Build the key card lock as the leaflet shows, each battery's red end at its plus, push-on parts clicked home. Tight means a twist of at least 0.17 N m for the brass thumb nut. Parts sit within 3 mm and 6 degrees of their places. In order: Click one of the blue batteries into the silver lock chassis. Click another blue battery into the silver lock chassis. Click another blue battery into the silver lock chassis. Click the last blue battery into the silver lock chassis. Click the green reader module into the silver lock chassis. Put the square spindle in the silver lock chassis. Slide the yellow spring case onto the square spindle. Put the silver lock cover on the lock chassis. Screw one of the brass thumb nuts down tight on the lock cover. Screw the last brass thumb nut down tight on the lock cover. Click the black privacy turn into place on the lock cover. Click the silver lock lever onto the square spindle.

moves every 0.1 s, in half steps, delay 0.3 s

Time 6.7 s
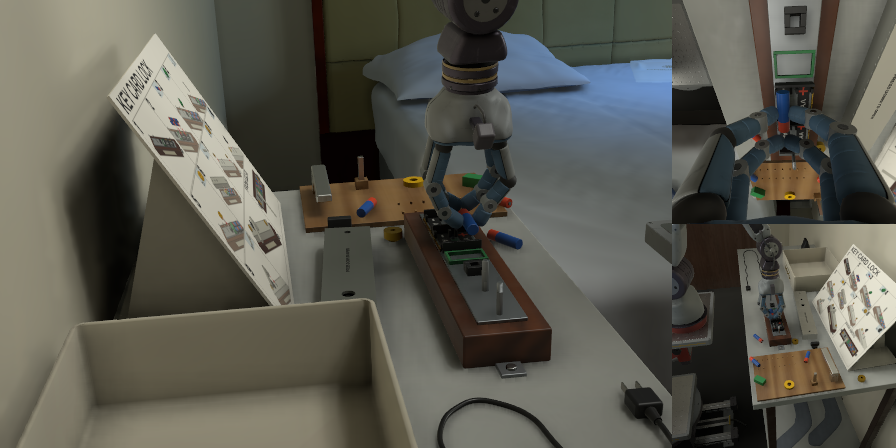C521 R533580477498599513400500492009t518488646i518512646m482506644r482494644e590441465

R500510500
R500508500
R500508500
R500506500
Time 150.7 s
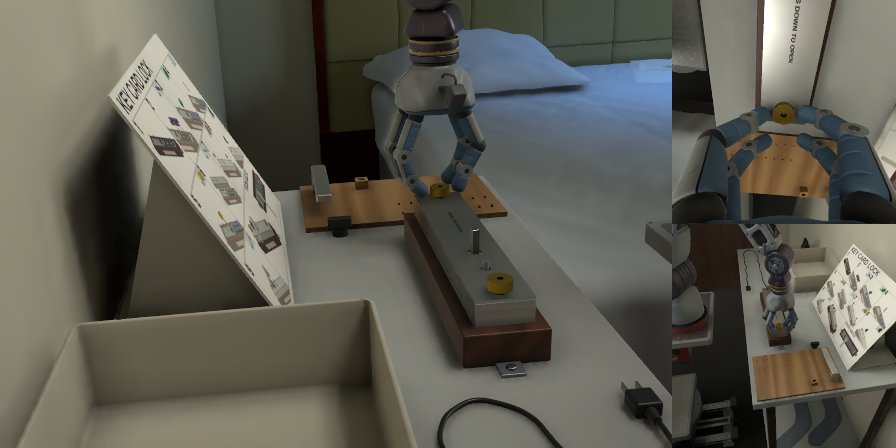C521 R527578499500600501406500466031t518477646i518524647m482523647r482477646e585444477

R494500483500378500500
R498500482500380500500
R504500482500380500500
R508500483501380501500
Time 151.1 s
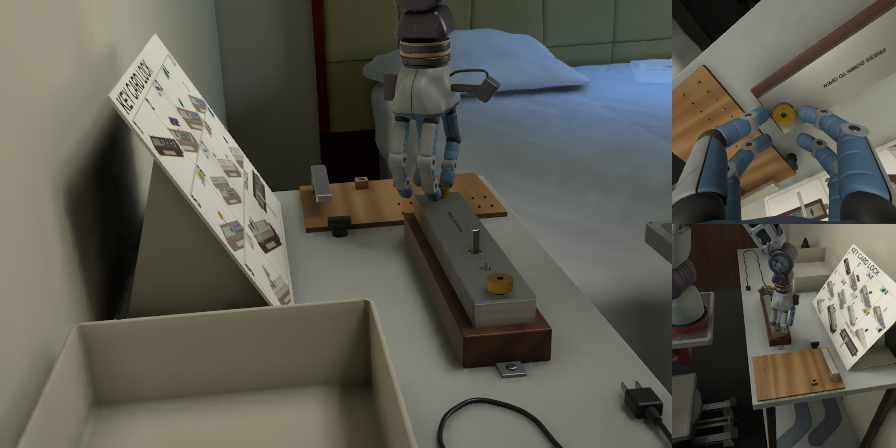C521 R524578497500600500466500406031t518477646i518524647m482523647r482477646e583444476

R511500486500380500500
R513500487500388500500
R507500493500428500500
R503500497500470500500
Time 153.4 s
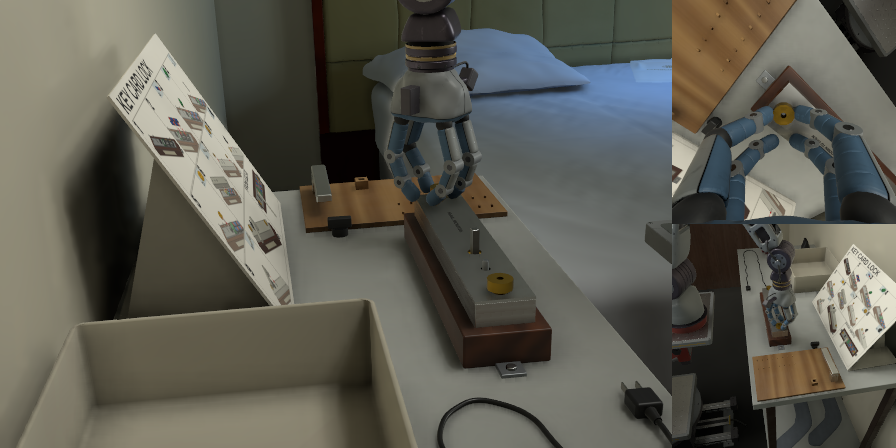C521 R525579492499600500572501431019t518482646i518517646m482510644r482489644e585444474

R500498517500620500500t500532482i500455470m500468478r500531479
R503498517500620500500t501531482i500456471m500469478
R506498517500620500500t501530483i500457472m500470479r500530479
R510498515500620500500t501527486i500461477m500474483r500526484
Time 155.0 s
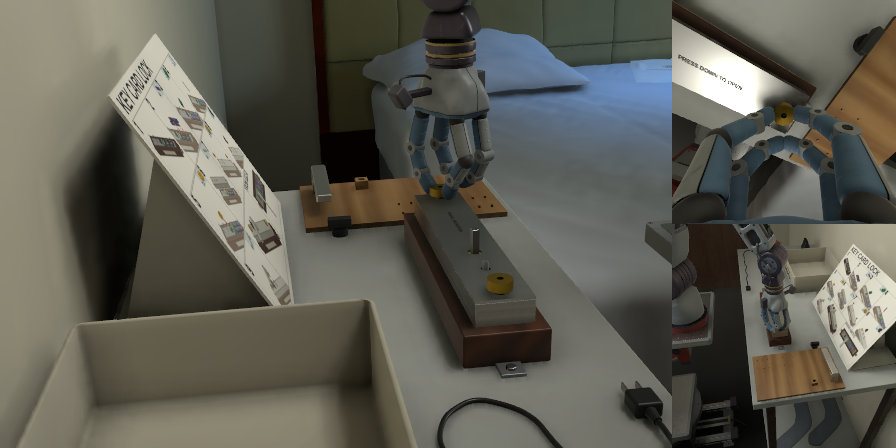C521 R532579497499600501451499587016t518484646i518516646m482504642r482495642e588443476

R494500483499620501500t501517493i500475489m500487494r500512494
R493498485500620500500t501516493i500477490m500489494r500511495
R488500486500620500500t500512495i500483493m500494497r500506497
R486500489500620500500t500510496i500485494m500496498r500504498
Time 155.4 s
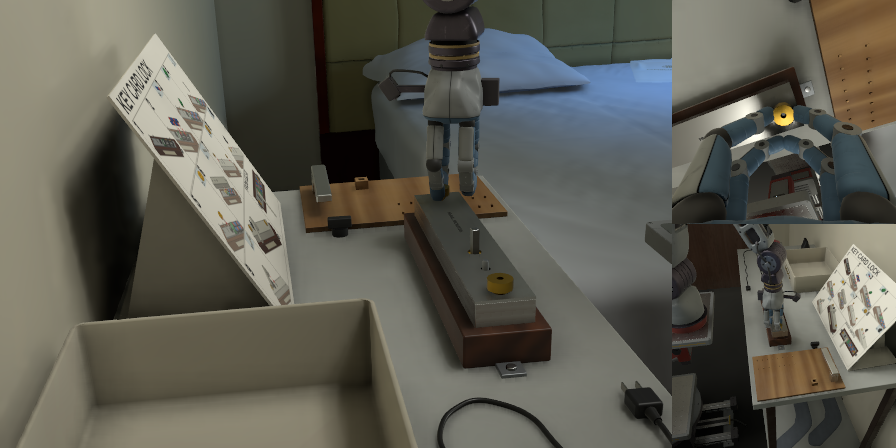C521 R533579494499600501534500594017t518483646i518516646m482505642r482494642e589442474

R484500493499620501500t500511496i500483494m500495498r500505498
R484500496499612501500t500514495i500480492m500491496r500509496
R490500499500572500500t500517493i500476490m500488494r500512494
R496500499500528500500t500519492i500474488m500485492r500515493
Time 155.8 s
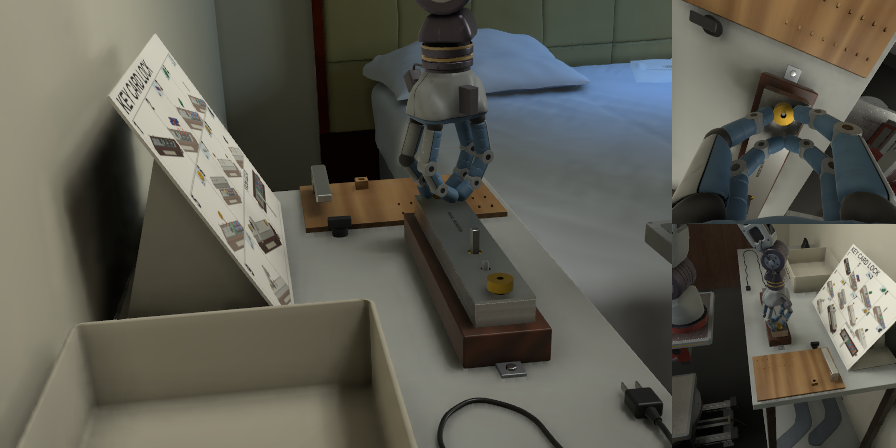C521 R530579491500600501593500535018t518483646i518517646m482506643r482494643e587443473

Rt501513495i500482493m500493497r500506497
Rt501510496i499487495m500497499r500502499
Rt500507497i500490496m500498499
R500500500500498500500t500503499i500496499m500499499r500501499
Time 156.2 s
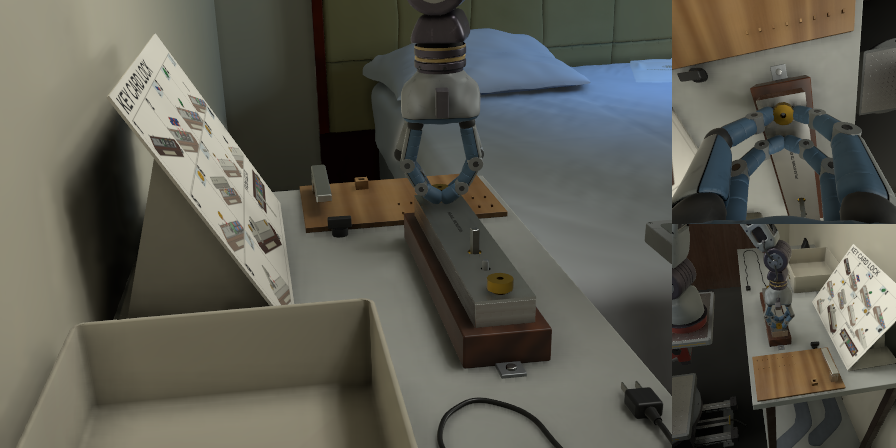C521 R528579491499600500600501493017t518483646i518516646m482505643r482494642e586443473

R501500501500494500500t499500500i500499500m500500499r500501500
R503500500500480500500i500500499
R506500500500460500500t500499500i500500499m500501500r500500499
R511502503500428500500i500501500r500499500
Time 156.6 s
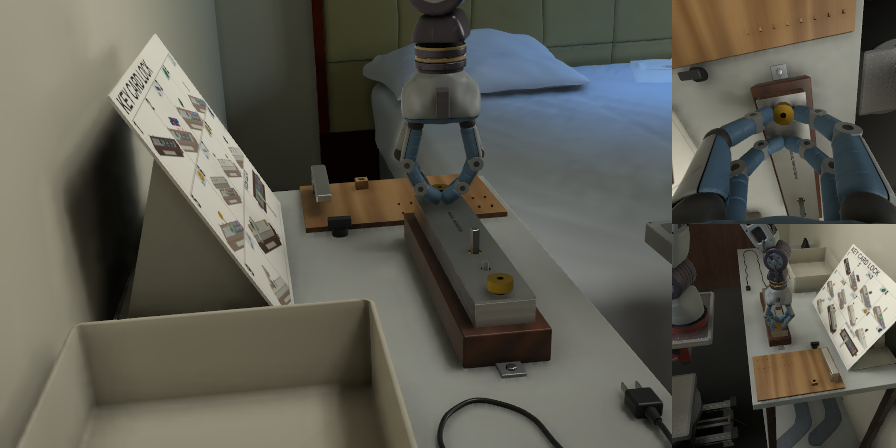C521 R528579491499600500600501495019t518482647i518517647m482506643r482493643e586443473

R516500507500398500500t500497500i500502500m500502500r500497500
R516500510500382500500t500494500i500505500m500509502r500490502
R514500511501380499500m500513503r500488503
R510500513501380499500t500498500i500503500m500512503r500489503
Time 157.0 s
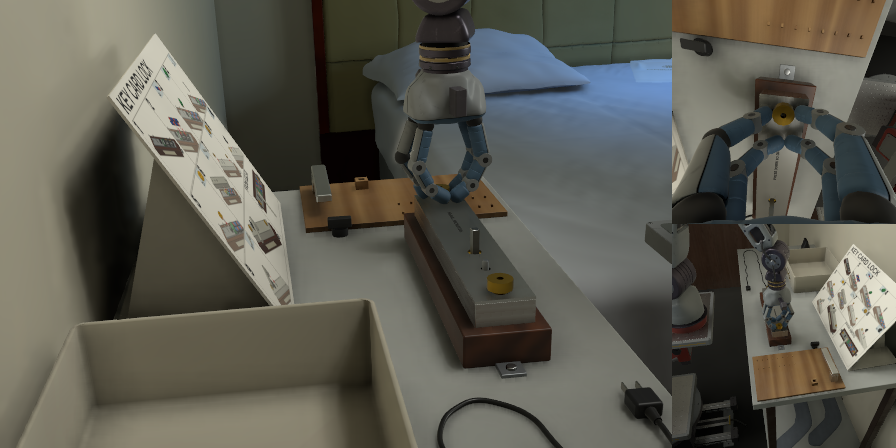C521 R530579491499600500595501533023t518480647i518519646m482508643r482492643e587443474

R507500515500378500500t500501500m500508502r500493502
R503500517500378500500r500496501
R499500518500380500500m500503500
R496500518500380500500r500498500
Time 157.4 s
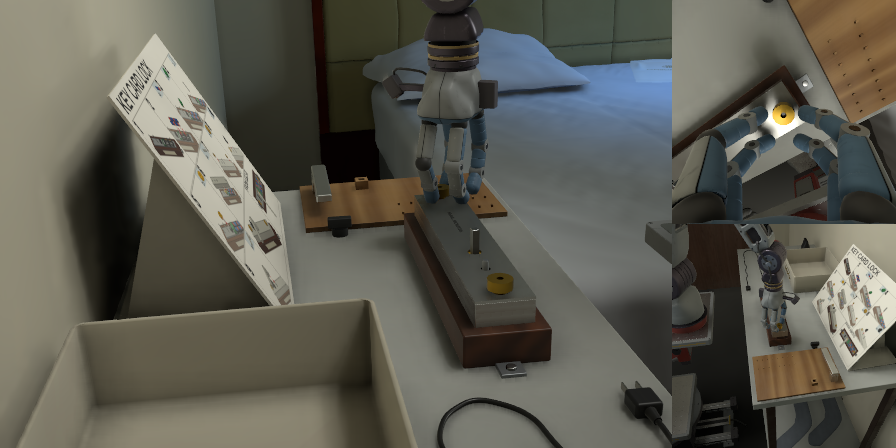C521 R533579494500600500536500593033t518475647i518524646m482520646r482480646e589442474

R492500517500380500500m500501500
R489500514503378500500
R486500512503378500500
R485500507500380500500
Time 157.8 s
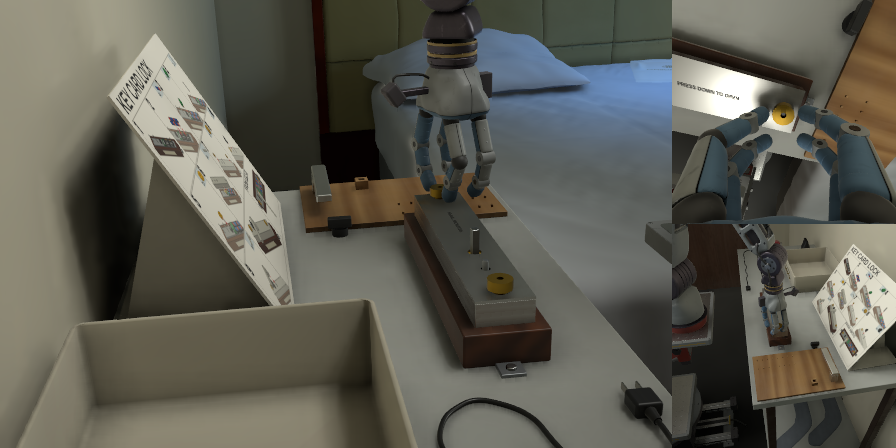C521 R532579497500600500452500588031t518476647i518524646m482523646r482477646e588443476

R482500505500380500500
R482500502500378500500
R482500496500378500500
R483500492500380500500
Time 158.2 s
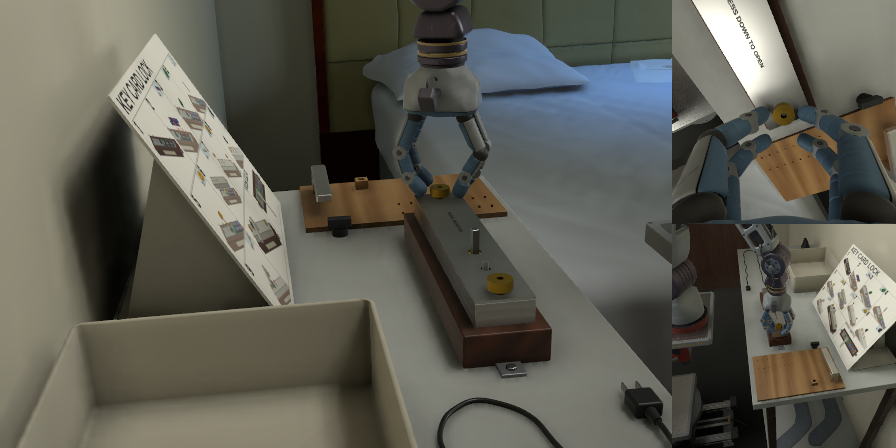C521 R529579500499600500402499520031t518476647i518524646m482523646r482477646e586443477

R486500489501380499500
R488500486501380499500
R491500483500380500500
R494500483499378501500
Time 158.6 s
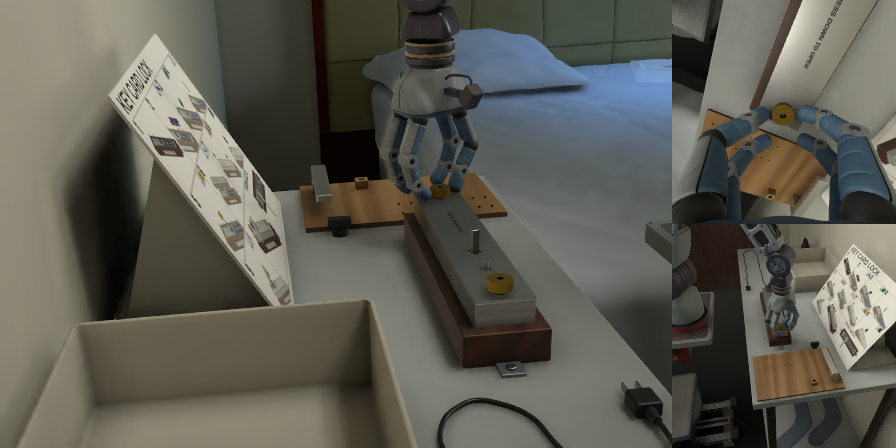C521 R526579499499600500422500438031t518476647i518524646m482523646r482477646e584444477

R498500482500378500500
R503500483501380501500
R507500484501380501500
R511500486500380500500
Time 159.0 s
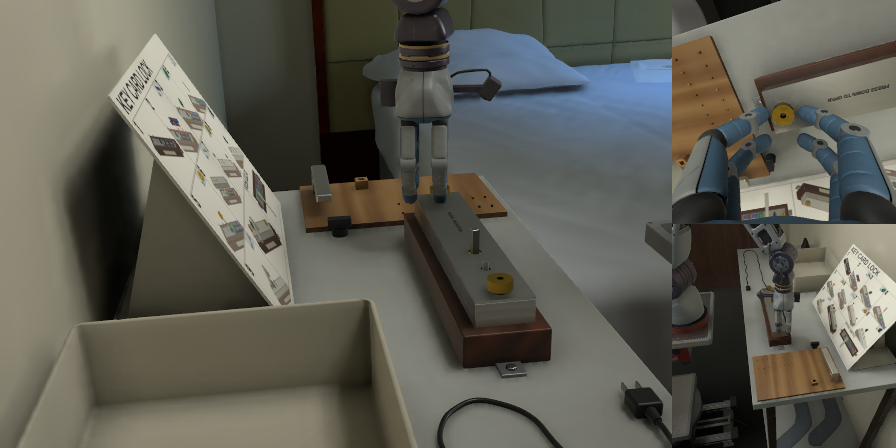C521 R524579495500600500498500400031t518476647i518524646m482523646r482477646e583445476

R513500487500386500500
R508500491500428500500
R503500497500472500500
hold
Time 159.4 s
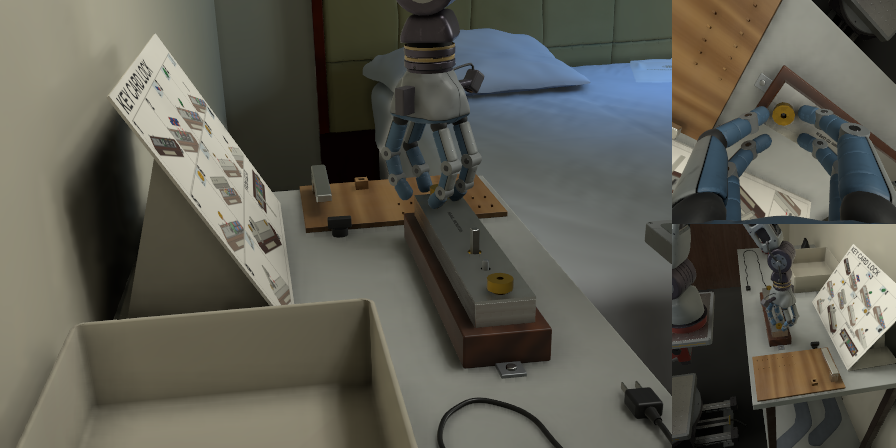C521 R526579492499600500575501433031t518476647i518524646m482523646r482477646e584444474

hold
Rt500502500i500499500m500499500r500501500
R500500500500502500500t500506500i500495500m500495500r500505500
R500500500500504500500t500509500i500492500m500492500r500508500
R499500501500510500500t500506500i500490500m500490500r500510500
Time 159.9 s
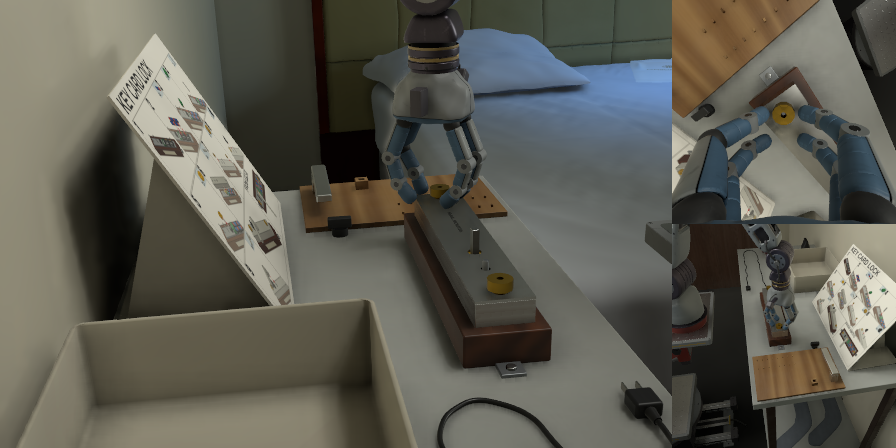C521 R526579491499600500587501451031t518476647i518524646m482523646r482477646e585444474

R497500503500526500500t500500499i500499500m500495500r500505500
R496500504500548500500i500501499m500496500r500505500
R492500509500578500500t500520492i500475489m500479490r500521490
R490500513500602500500t500535482i500455472m500460473r500540473
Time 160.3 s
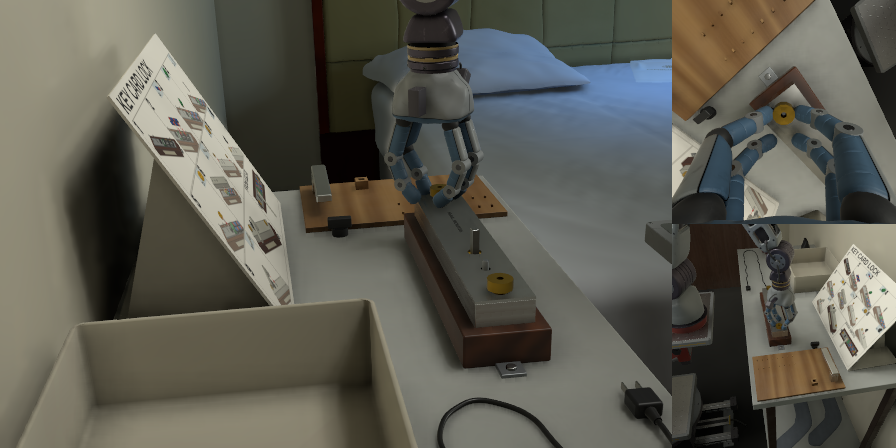C521 R526579492499600500584501446022t518481648i518519647m482515647r482485646e585444474

R493500516500616500500t501544469i500446453m500453456r500546456
R495500517500620500500t501541471i500446455m500458462r500541462
R500500517499620499500t500540472i500448457m500460465r500540465
R503498517497618500500t499540473i500448458r500539466
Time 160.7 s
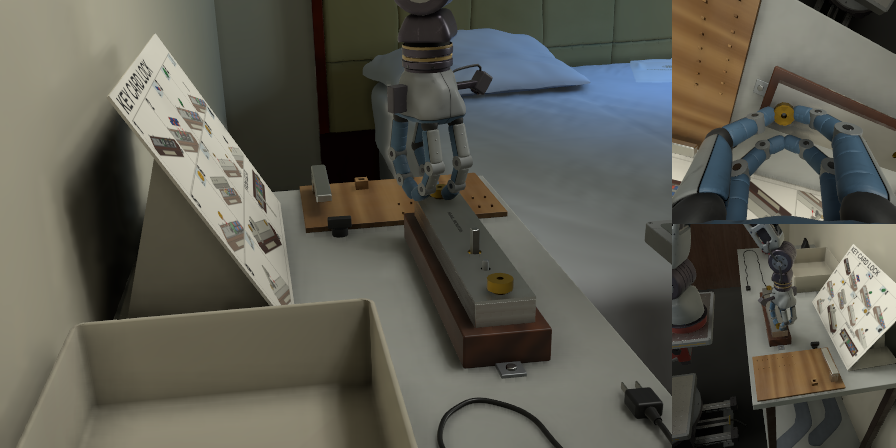C521 R524579494499600500539501408016t518484646i518517646m482505642r482495642e584444475

R507498515499620501500t500540473
R509500514500620500500
R512500511500620500500
R514498508500618500500
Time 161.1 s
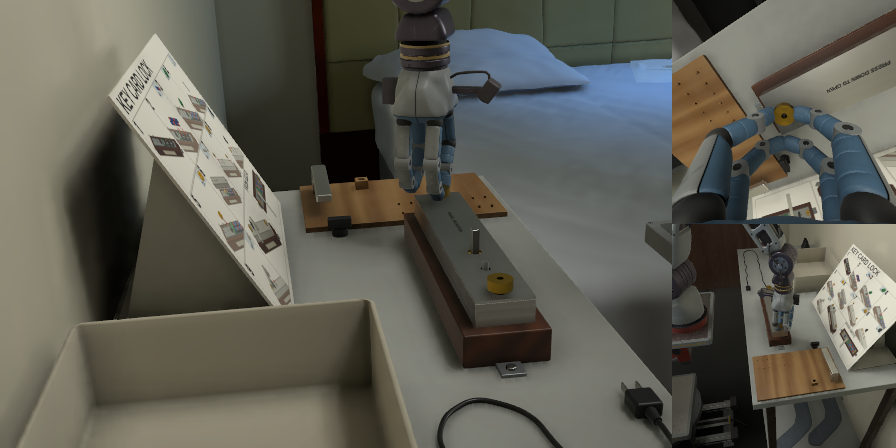C521 R525579497499600500456500410016t518485646i518516646m482504642r482496642e583445476

R517498505500618500500
R518500501500620500500
R517500497500620500500
R517500494500620500500
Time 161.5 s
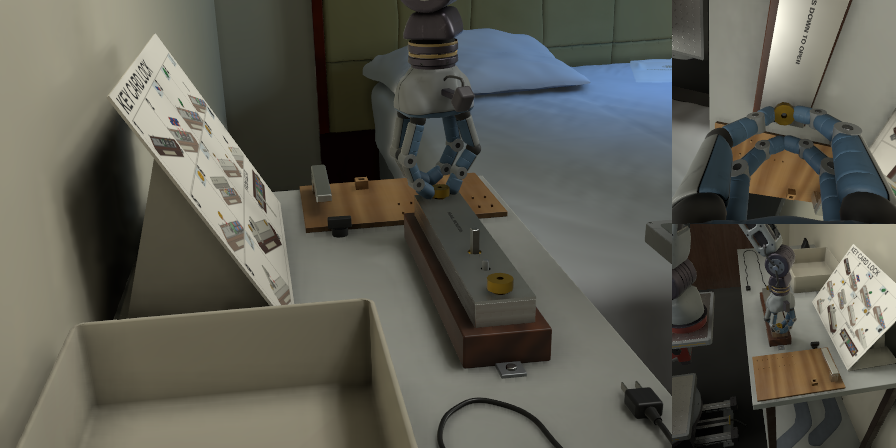C521 R528579500500600501403500474016t519485646i518517646m482504642r482496642e584444477

R514500491499620501500
R513498487499620501500
R510498484500620500500
R507500484500618500500
